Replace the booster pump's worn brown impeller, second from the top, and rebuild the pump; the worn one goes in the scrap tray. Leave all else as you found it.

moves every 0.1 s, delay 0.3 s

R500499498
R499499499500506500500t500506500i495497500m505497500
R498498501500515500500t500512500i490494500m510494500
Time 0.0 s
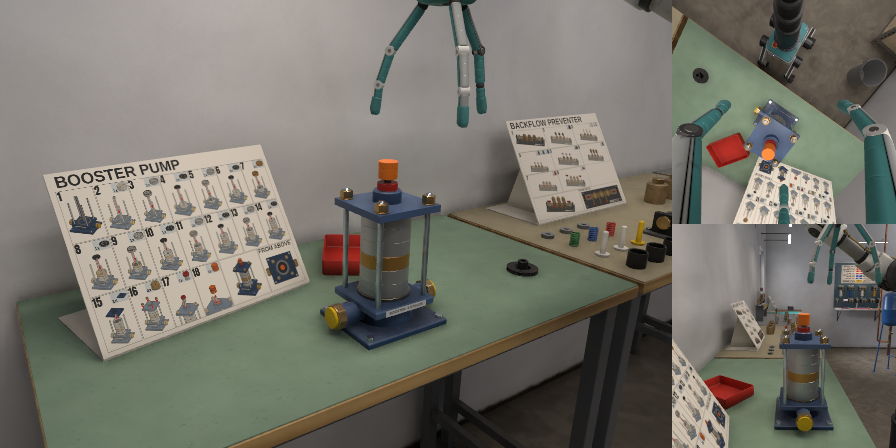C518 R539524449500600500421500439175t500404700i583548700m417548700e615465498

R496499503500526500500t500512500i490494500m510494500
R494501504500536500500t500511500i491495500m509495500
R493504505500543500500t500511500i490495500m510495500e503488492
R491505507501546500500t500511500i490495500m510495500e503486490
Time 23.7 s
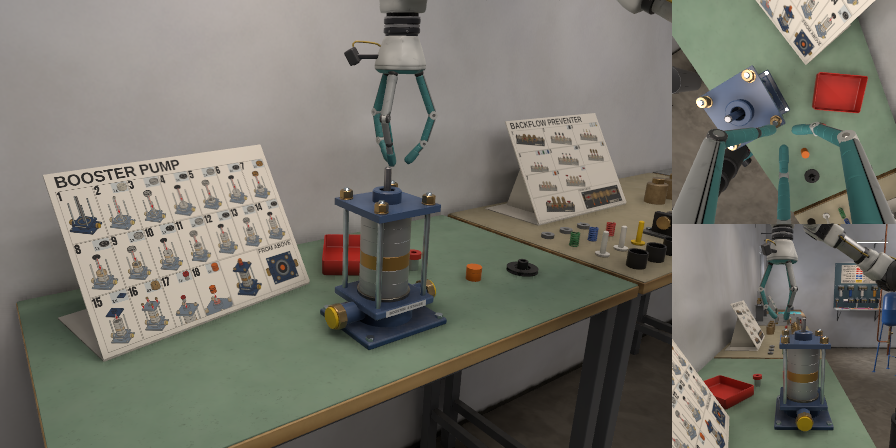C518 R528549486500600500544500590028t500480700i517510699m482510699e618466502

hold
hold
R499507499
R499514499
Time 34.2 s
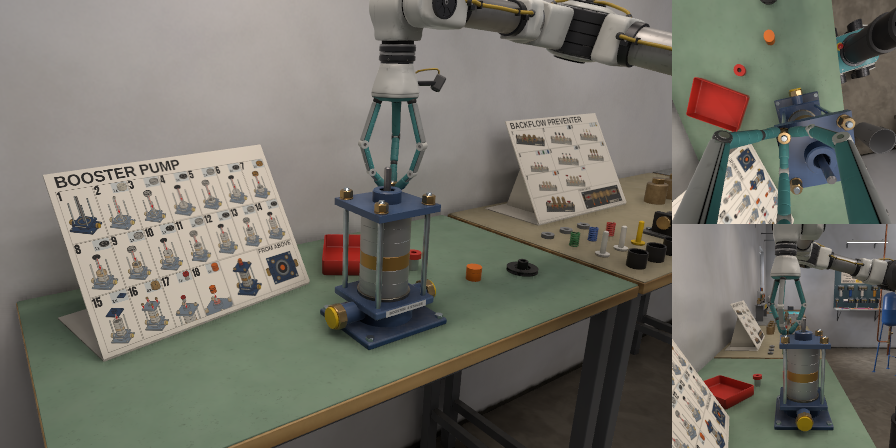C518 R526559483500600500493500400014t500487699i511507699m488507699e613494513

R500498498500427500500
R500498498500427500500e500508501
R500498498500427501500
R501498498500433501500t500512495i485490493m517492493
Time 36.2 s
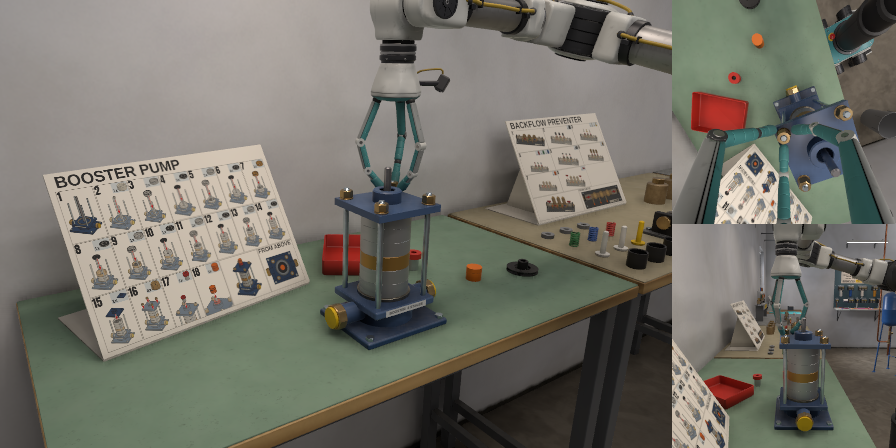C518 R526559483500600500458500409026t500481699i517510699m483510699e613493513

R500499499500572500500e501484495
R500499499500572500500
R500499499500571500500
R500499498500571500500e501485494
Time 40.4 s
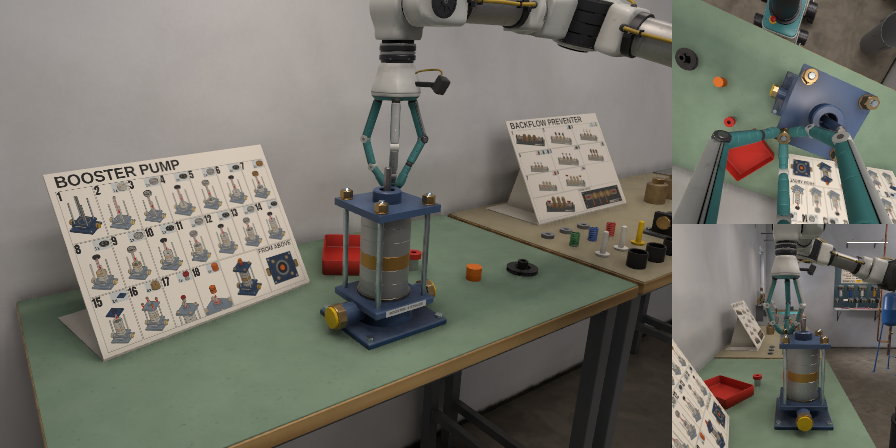C518 R526559483500600500415500448014t500487698i511507699m488506699e614490512

R500498498501427500500e497512501
R500498498500427500500
R500498498500427500500
R500498498500427500500e498511501
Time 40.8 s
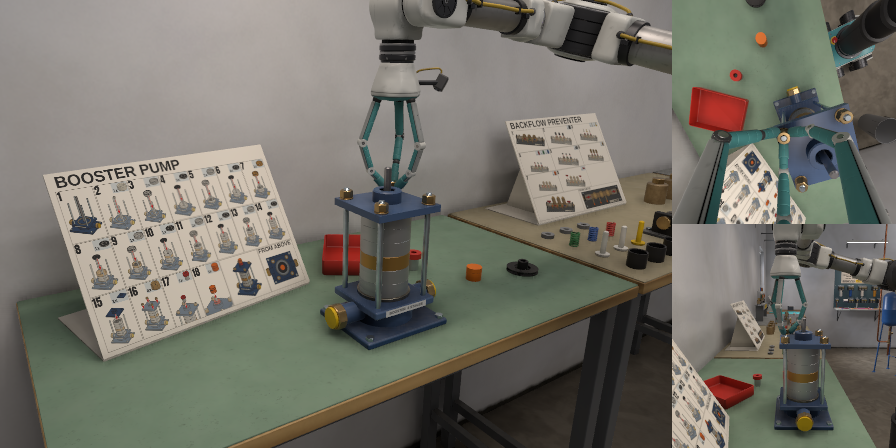C518 R526559483500600500483500401014t500487698i511507699m488506699e613494513

R500498498500427500500
R500498498500427500500e498507500
R500498498500427500500
R500498498500433500500t500511496i485490494m516493494
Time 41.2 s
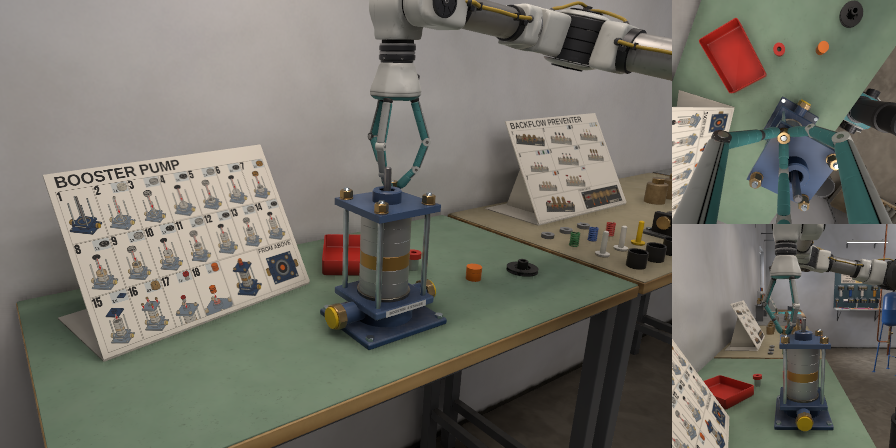C518 R526559483500600500563500422014t500487698i511506699m488506699e612498513

R500498498500463500500t500504499i495496498m506497498
R500498498500500500500t500499500i501500500m499500500e501498500
R500498498500536500500t500499500i501501500m499500500e502493500
R500498498500558500500t500498500i501501500m498501500
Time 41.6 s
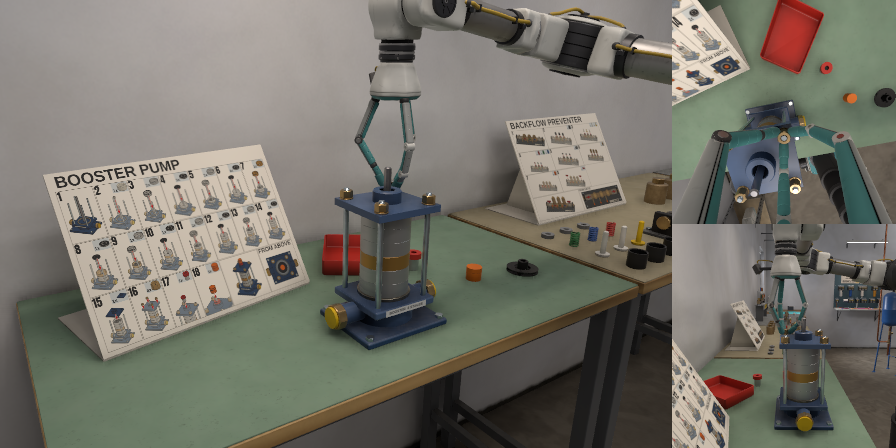C518 R526559483500600500600500494014t500487698i511507699m489506699e612501513

R500499499500570500500t500498500i501501500m498501500
R500499499500574500500t500498500i501501500m498501500e502493500
R500499499501575500500t500498499i500501499
R500499498501575500500t500499500i501501500m499501500e501488498
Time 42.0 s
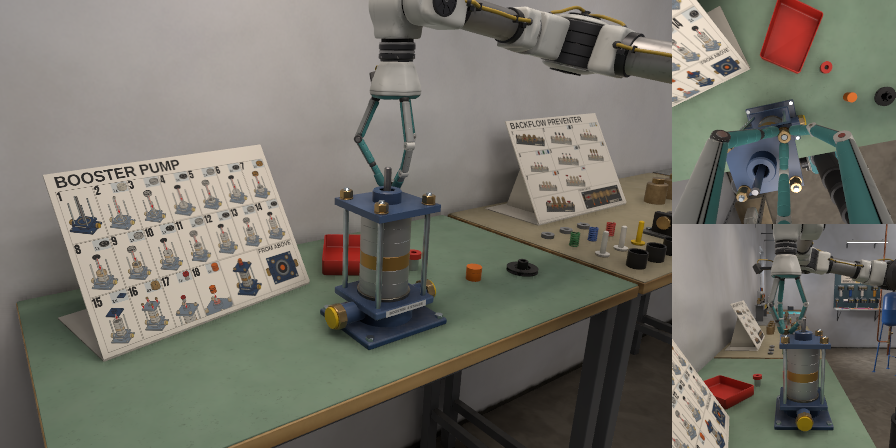C518 R526558483500600500597500474019t500485699i515508699m487508699e612499513

R500500498500575499500i501501500m498501500
R500499498500575500500t500499501i502501500
R500499499500576500500i501501500e502489498
R500498498500576500500
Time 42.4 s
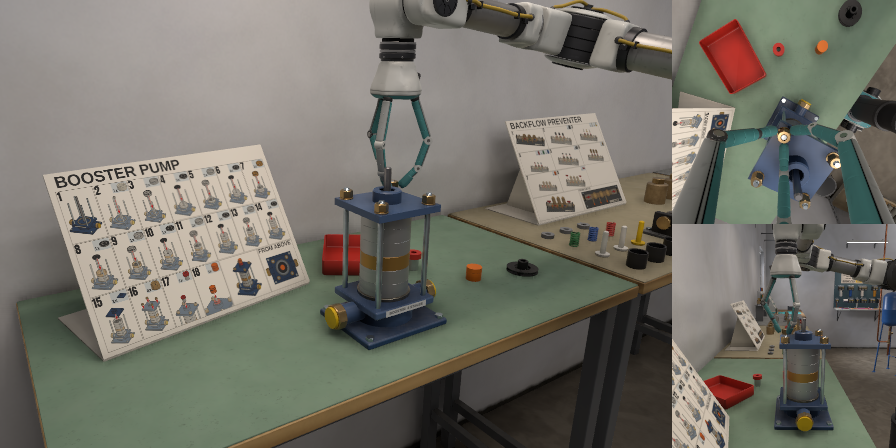C518 R526558483500600500543500410023t500482698i515509699m485509699e613497513

R500499498500576500500t500499500e501488497
R500500499500575500500
R500499499500575500500e503486497
R500499499500575500500
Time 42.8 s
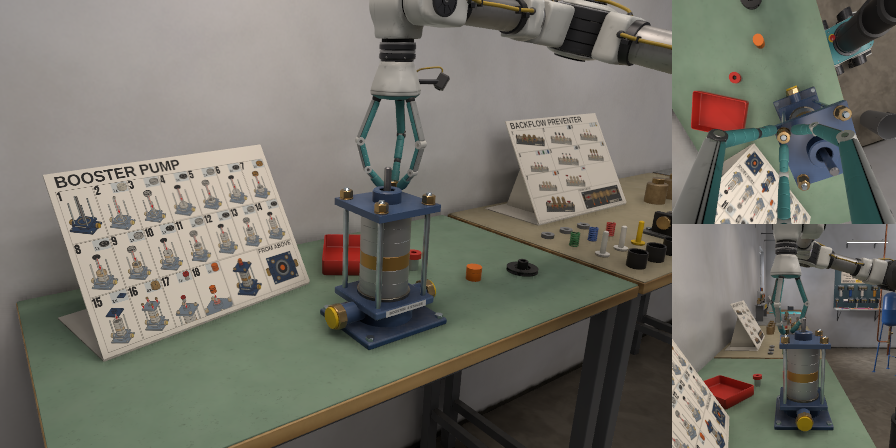C518 R526558483500600500458500409026t500481699i517510699m483509699e613493512

R500498498500575500500e502483495
R500500498500575500500
R499499499500575500500
R500499499500573500500t500502500i498499500m502499500e502485494
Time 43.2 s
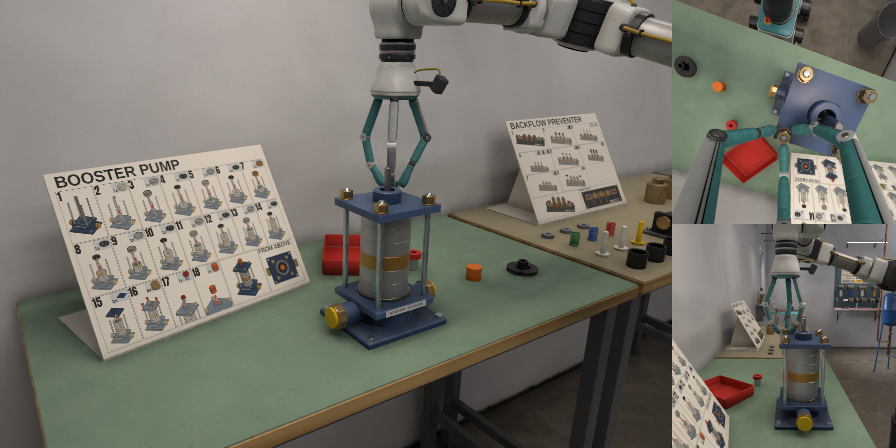C518 R526558483500600500403500474026t500480699i517510699m483509699e614488511

R500499499500560500500t500504500i496498500m504498500
R500499498500544500500
R500499498500525500500t500504500i496498500m504498500
Rt500501500i499499500m501499500
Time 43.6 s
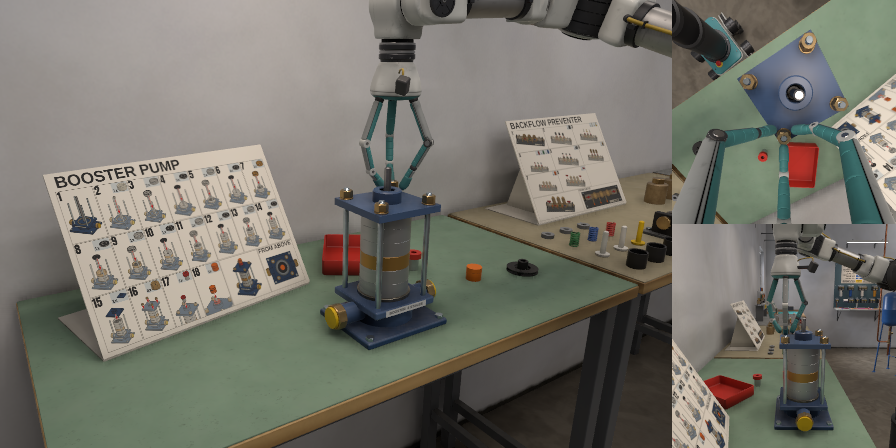C518 R526558483500600500418500557026t500481699i516510699m483509699e614483509

Rt500504499i494496498m507496498
Rt500509497i487493495m513492495
Rt500506497i491495496m509494496
Rt500507498i489494496m511493496
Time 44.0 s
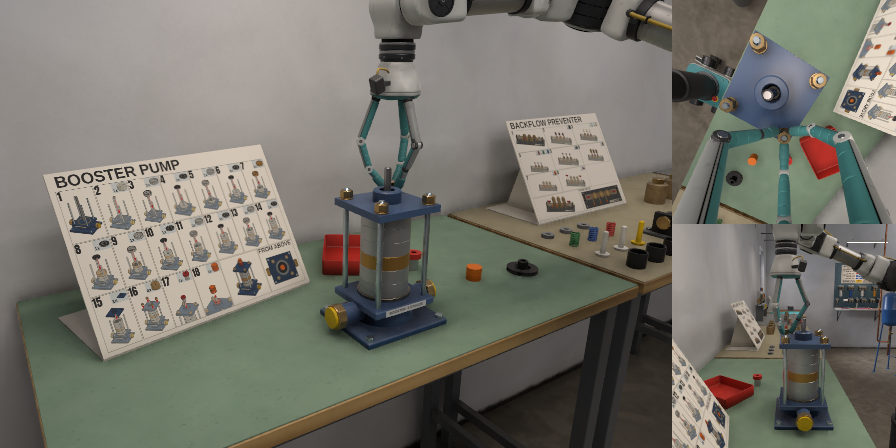C518 R526558483500600500446500584018t500485699i513508699m487508700e614480508

R500498498500491500500t500509497i486492494m514491494
R500498498500477500500
R500498498500459500500e499510504
R500498498500444500500m515493494
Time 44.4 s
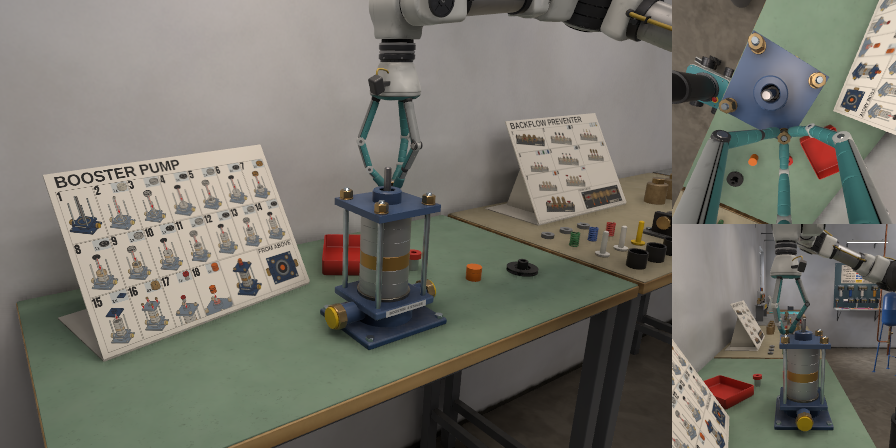C518 R526558483500600500446500584015t500487698i512507699m488507699e615480508

R500498499500434500500m516493494e498514505
R500498499500430500500
R500498499500428500500t500510496i487491494m517492493
R500498498500428500500i486491494m517492493e498515504
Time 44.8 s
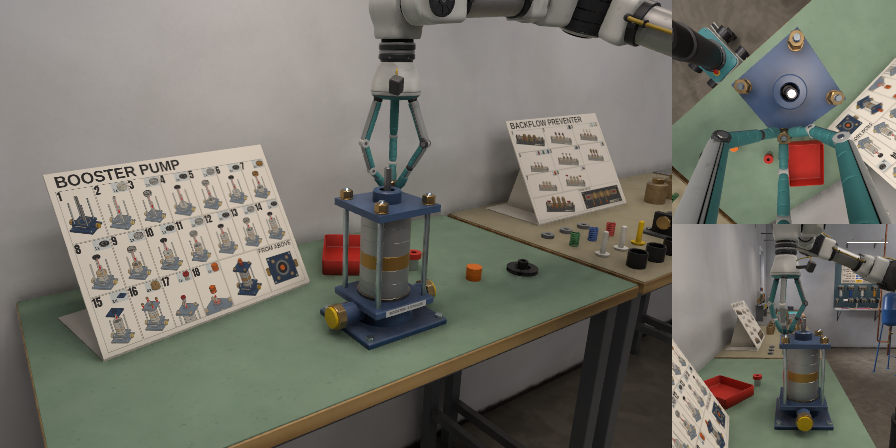C518 R526558483500600500413500550014t500487698i511507698m487507699e614483509

R500498498500428500500t500511496
R500498498500428500500t500513496i483490493m519491492
R500498498500428500500e497513502
R500498498500428500500t500513495i482489492m520490491
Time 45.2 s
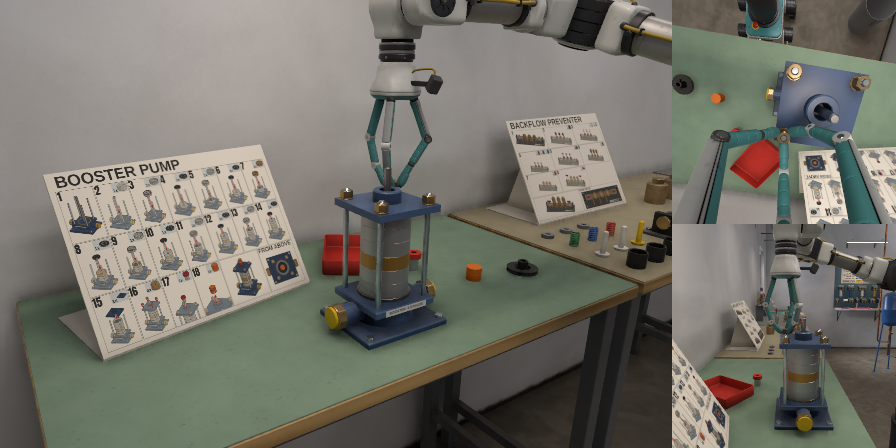C518 R526558483500600500405500469014t500486698i511506698m488507699e614488511

R500498498500428500500t500514495e498510501
R500498498500428500500
R500498498500428501500
R500498498500428501500i481488491m521490491e499510502
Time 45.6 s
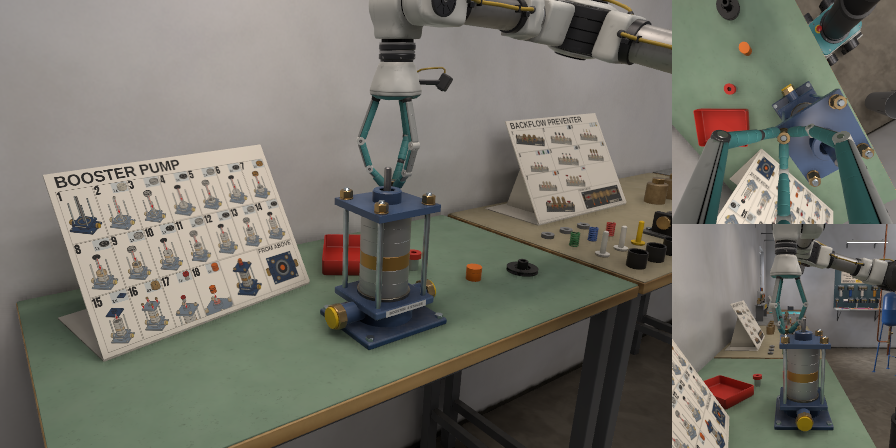C518 R526558483500600500459500409014t500487698i511506698m488506699e613493512

R500498498500428500500
R500497498501429500500
R500496498500430500500
R500495498500431500500e498508500
